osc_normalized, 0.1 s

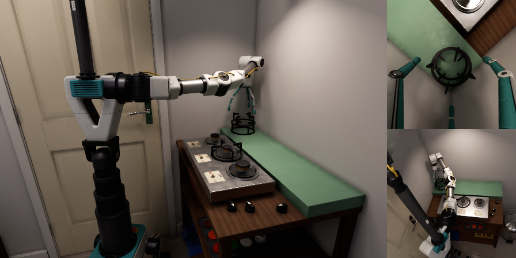R 554 -690 1000, 0 1 -100, 82 58 1, 175, tips 0 -96 199, 84 48 199, -83 48 199. Base. Camera -843 -543 1335, 94 13 -32, 12 -99 -3

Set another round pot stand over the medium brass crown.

[-0.002, 0.002, -0.050, 0.000, 0.000, 0.000, -1.00, 0.000, 0.000, 0.000, 0.000, 0.000, 0.000, 0.000, 0.000, 0.000, 0.000, 0.000, 0.000]
